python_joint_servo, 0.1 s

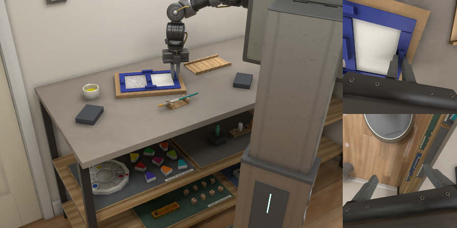R joints 101 -20 -125 113 -50 -4 -142, 314 42 945, 0 0 -100, 0 100 0, 110. L joints 75 17 120 95 65 -17 15, 310 587 838, 0 1 -100, 60 -80 -1, 11. Torso joints 846. Base. Camera -1079 -151 1661, 73 40 -55, 48 -88 0
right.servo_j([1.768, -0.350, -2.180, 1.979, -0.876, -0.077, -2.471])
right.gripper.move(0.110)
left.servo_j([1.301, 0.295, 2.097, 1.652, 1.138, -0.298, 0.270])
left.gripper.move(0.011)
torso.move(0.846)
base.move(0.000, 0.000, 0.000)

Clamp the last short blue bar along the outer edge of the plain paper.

right.servo_j([1.766, -0.350, -2.181, 1.978, -0.875, -0.077, -2.472])
left.servo_j([1.301, 0.303, 2.098, 1.643, 1.146, -0.290, 0.267])
left.gripper.move(0.028)
